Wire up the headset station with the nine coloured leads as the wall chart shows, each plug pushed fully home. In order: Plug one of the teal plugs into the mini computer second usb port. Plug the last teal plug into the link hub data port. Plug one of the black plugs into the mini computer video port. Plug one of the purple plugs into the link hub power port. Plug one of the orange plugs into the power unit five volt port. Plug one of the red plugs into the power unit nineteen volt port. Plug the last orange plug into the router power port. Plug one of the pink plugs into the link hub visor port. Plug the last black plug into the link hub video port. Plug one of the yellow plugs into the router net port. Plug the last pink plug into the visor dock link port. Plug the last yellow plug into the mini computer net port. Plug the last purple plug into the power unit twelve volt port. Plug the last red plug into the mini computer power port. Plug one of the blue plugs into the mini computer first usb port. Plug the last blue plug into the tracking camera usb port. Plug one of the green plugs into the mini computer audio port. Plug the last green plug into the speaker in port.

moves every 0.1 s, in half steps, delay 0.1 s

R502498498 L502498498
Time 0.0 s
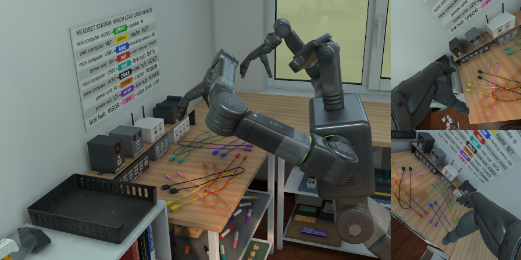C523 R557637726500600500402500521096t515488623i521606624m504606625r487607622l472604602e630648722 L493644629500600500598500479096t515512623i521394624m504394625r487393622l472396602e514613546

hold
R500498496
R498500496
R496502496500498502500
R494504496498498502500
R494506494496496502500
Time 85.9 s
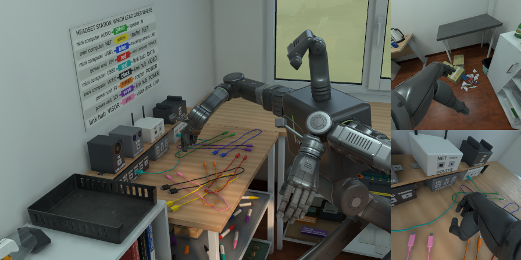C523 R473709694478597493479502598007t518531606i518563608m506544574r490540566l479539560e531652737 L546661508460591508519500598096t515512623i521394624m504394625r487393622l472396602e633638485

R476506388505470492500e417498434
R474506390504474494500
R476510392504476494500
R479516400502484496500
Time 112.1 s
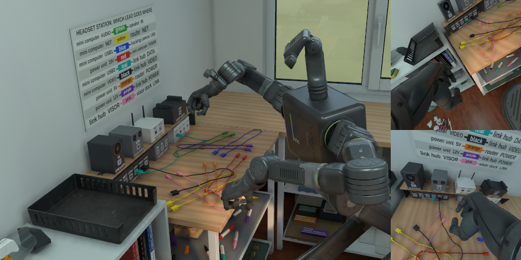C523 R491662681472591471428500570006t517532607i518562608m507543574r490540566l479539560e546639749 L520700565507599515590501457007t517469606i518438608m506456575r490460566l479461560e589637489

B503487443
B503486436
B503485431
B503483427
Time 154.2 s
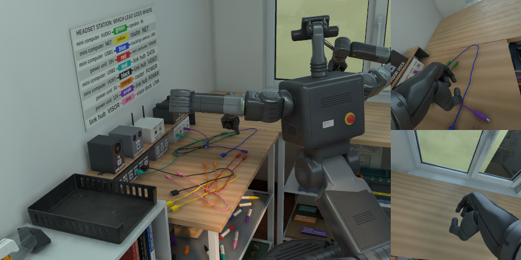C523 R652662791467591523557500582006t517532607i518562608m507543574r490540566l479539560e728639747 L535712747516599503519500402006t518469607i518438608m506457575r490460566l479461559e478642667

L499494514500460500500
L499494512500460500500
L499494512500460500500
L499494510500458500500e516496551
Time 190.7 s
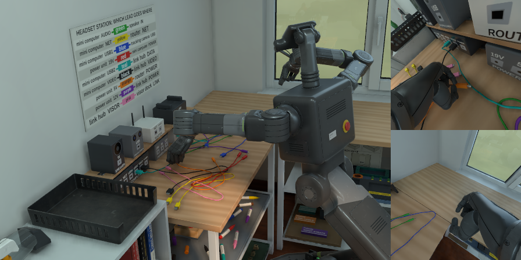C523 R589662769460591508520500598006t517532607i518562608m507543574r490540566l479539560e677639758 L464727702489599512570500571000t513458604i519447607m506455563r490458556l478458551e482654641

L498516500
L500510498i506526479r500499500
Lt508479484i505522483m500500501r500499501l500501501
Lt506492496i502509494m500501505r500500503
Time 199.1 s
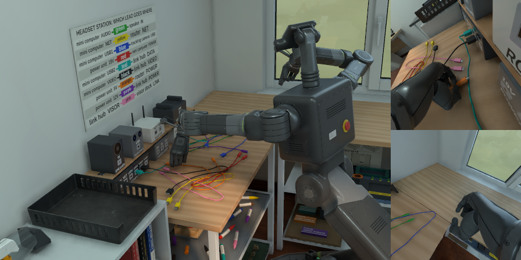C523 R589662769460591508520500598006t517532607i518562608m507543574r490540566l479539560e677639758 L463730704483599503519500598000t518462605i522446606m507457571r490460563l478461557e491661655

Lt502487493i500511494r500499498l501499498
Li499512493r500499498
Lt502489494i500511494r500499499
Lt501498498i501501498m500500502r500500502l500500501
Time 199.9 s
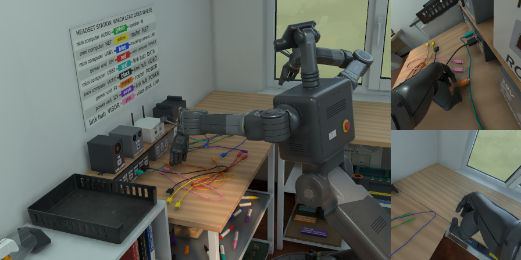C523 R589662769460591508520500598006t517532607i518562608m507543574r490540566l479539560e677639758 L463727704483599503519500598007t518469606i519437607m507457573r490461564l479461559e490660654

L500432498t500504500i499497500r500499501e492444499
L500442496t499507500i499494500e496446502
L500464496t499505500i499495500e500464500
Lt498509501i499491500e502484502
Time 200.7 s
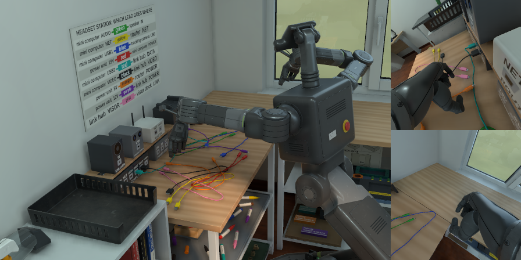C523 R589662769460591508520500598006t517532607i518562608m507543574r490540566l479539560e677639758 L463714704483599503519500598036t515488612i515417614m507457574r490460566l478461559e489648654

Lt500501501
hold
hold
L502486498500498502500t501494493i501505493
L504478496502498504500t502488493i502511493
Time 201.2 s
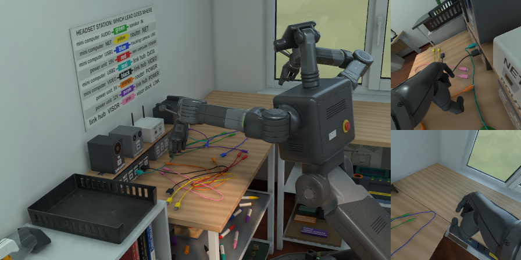C523 R589662769460591508520500598006t517532607i518562608m507543574r490540566l479539560e677639758 L463714704483599503519500598037t515489613i515417615m507457574r490460566l478461559e489648654

L518490497503494510500t502489494i502511494e502484504
L528514496503492514500t501490498i501509498e506490506
L528528496501492512500t501491500i501510500e507504511
L516524497i501505500e505510508
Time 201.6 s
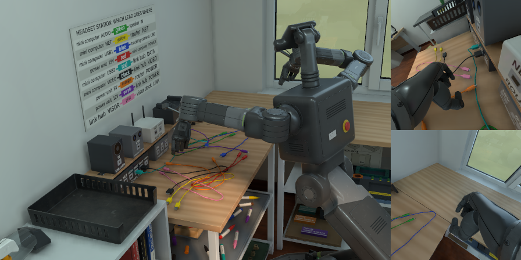C523 R589662769460591508520500598006t517532607i518562608m507543574r490540566l479539560e677639758 L466714704476597504515500599017t517476606i517430607m507457574r490460566l478461559e489646654

L506514496i501505500
Lt500501500i500501500
L500500496t500498498i501508497m500500499r500500499l500500499
Lt500502499i500501500m500500501r500500501l501500500
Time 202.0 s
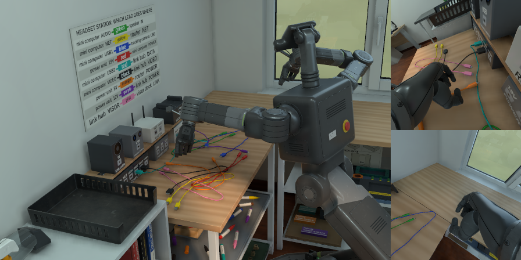C523 R589662769460591508520500598006t517532607i518562608m507543574r490540566l479539560e677639758 L468717703475597503514500599010t518471607i518436608m507457574r490460566l478461559e490647655

Lt500498499i500501500
Lt501489496i502509496m500500499r500500499l500500499
Lt500499501i500499501m499500500r499500500l500500501
L496504498t500497499i500502499m500500499r500500499l500500499
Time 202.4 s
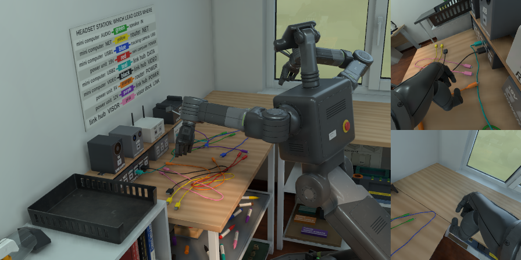C523 R589662769460591508520500598006t517532607i518562608m507543574r490540566l479539560e677639758 L468717703475597503514500599000t518465604i519443605m507457574r490460565l479461559e490647655

L488514499t499504502i498494503m500500501r500500501l500500501
L482528501500502500500t500502501
L480538501500504502500
L484540501
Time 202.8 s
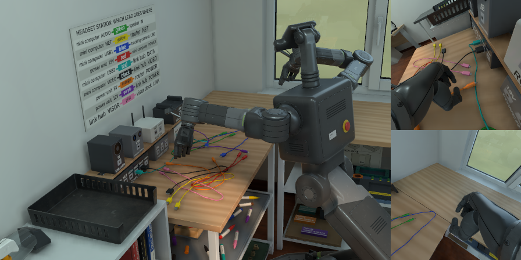C523 R589662769460591508520500598006t517532607i518562608m507543574r490540566l479539560e677639758 L466720704475597503514500599004t517467606i518439607m506457574r490460566l479461559e490649655

L488532499502502500500
L492522499
L494520498
L496518498
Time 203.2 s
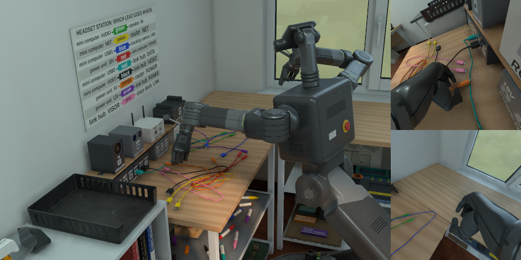C523 R589662769460591508520500598006t517532607i518562608m507543574r490540566l479539560e677639758 L463728704475597504515500599006t518468606i518438608m506457574r490460566l478461560e491654657

L496512498
L498506500
hold
hold
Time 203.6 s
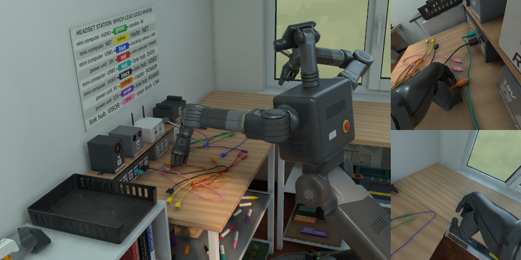C523 R589662769460591508520500598006t517532607i518562608m507543574r490540566l479539560e677639758 L462730704475597504516500599006t518468606i518438608m506457574r490460566l478461560e492655657

hold
Lt500495500i501505500
hold
Li501505500
Li500505500
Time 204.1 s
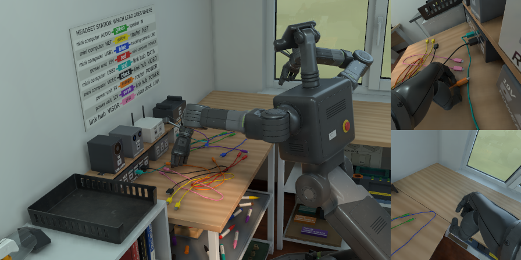C523 R589662769460591508520500598006t517532607i518562608m507543574r490540566l479539560e677639758 L462730704475597504516500599000t518464606i519442608m506457574r490460566l478461560e492655657

Li500505500
Lt500499500i501505500
Lt500497497i501505497m500500499r500500499l500500499
Lt502483489i504516488m500500497r500500497l501500498
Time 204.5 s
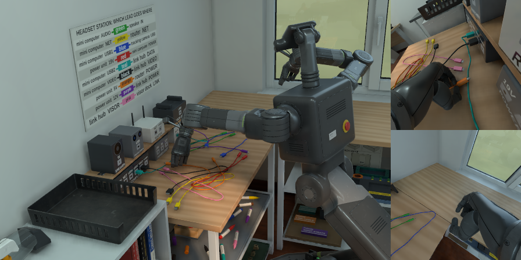C523 R589662769460591508520500598006t517532607i518562608m507543574r490540566l479539560e677639758 L462730704475597504516500599000t518464607i519446609m506457574r490460566l478461560e492655657

Lt504473480i506524479l501500497
Lt505472479i507525478m500500497r500500497
Li506524479m500500497r500500497l501500497
Li506524479m500500497r500500497
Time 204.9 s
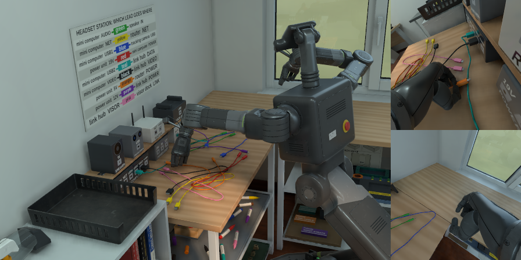C523 R589662769460591508520500598006t517532607i518562608m507543574r490540566l479539560e677639758 L462730704475597504516500599000t518461605i519448606m507457571r490460563l479461557e492655657

Li506525479m500500497r500500497l501500498
Lt505473478m500500497r500500497l500500498
hold
Lt505473478m500500497r500499497l500499498
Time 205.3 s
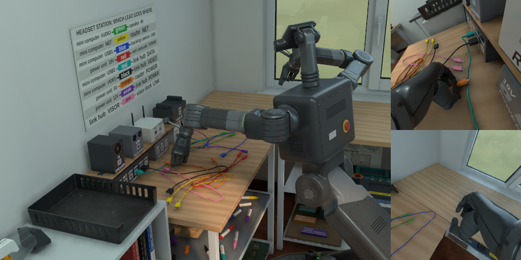C523 R589662769460591508520500598006t517532607i518562608m507543574r490540566l479539560e677639758 L462730704475597504516500599000t517461606i519448607m507457567r491460559l479461554e492655657

L500492496t505475481i506524481
L500486496t504477483i505522483m500499498
L500476498t504479486i505520486r499498500l500499499
L502468500t503481488i504518488m500499500l500499500
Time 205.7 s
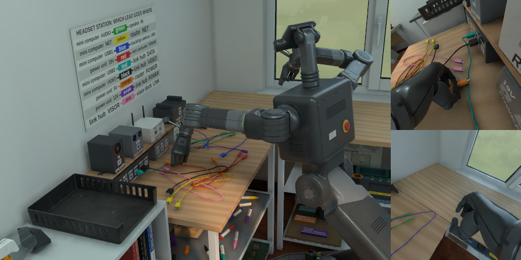C523 R589662769460591508520500598006t517532607i518562608m507543574r490540566l479539560e677639758 L462729704475597504516500599000t517461606i519448607m507456564r491460557l479460552e491655657

L504456506504502502500t503484490i504516490m500500501
L507454515508506503500t502486492i503513492m500500502r500500501l500500502
L512466533516512503500t502489493i502511493m500500503r500500502
L514484551522514504500t502489494i502510494r500501502l500501502
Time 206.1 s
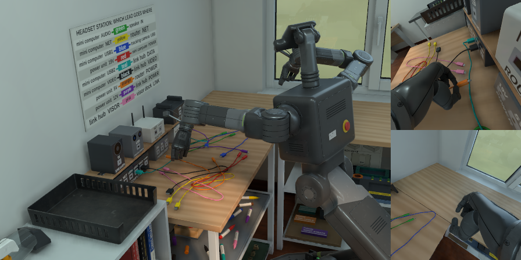C523 R589662769460591508520500598006t517532607i518562608m507543574r490540566l479539560e677639758 L463722706474596507517498598000t517462607i519448608m507456565r490458558l479459553e490650656

L513502563528518504500m500500502r500500502
L507516565528518504500t502488493i502511493m500500502
L496526560526516504500t502487492i502512492r500500501l501500501
L486528555522512502500
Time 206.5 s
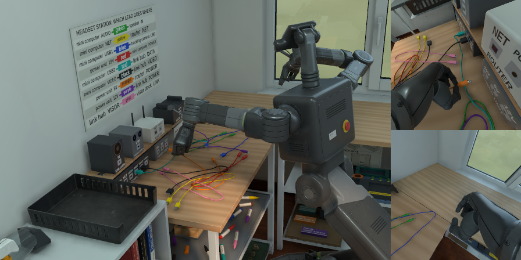C523 R589662769460591508520500598006t517532607i518562608m507543574r490540566l479539560e677639758 L465721718473593526528482594000t517462607i519448608m507456568r490459560l478460554e491649657

L477524542516508501500
L474516526508504501500t503485491i503513491
L479508512
L486500505t503484490i503514490m500500499
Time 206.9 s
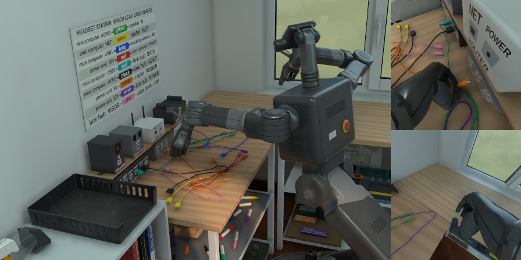C523 R589662769460591508520500598006t517532607i518562608m507543574r490540566l479539560e677639758 L461727728474589537534473590000t517462607i519448608m507456569r490459561l479460555e495654661

hold
Lt503483489i503515489r500500499l500500499
hold
Lt503482488i503516488
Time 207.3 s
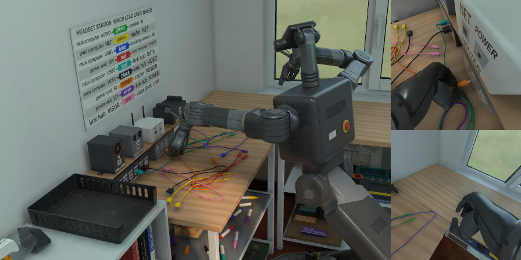C523 R589662769460591508520500598006t517532607i518562608m507543574r490540566l479539560e677639758 L459727729474589537534473590000t517462607i519448608m507456568r490459561l479460555e495654661

hold
Lt503481488i503517488m500500499
Lt504480487i504518487
L500498498
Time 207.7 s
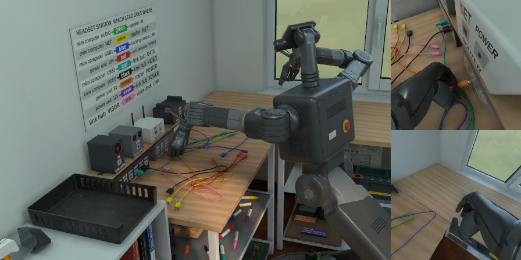C523 R589662769460591508520500598006t517532607i518562608m507543574r490540566l479539560e677639758 L459727729474589537534473590000t516462607i519448608m507456567r490459560l478460554e495654661

Lt503483489i503515489r500500499
Lt503486492i503513492
Lt502489494i502510494m500500501r500500501
Lt502492496i501507496l501500501
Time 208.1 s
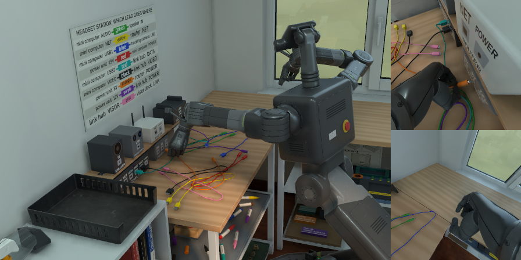C523 R589662769460591508520500598006t517532607i518562608m507543574r490540566l479539560e677639758 L459727729474589537534473590000t516462607i519448608m507456567r490459559l478460554e495654661

L500498496t502495497i501505497m500500502r500500502
L500498494
L499496492t502493496i501506496m499500502r500500502l500500502
L499496492
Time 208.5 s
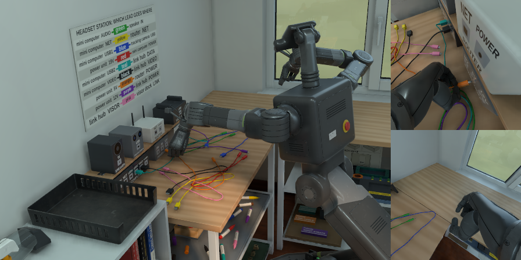C523 R589662769460591508520500598006t517532607i518562608m507543574r490540566l479539560e677639758 L459727728474589537534473590000t516463607i519448609m507456569r490459561l479460555e494654661

Lt502491496i502507496
L498498498
L496496500t502490495i502508495r500500499l500500499
Li499509494
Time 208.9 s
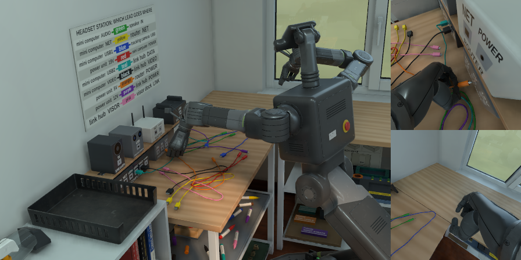C523 R589662769460591508520500598006t517532607i518562608m507543574r490540566l479539560e677639758 L459727728474589537534473590000t517462607i522448609m506456570r490459563l479460557e494654661

Lt502491495i497507495
Lm500500499r500500499
Lt503494497i498506497l501500499
Lt503495497i501506497
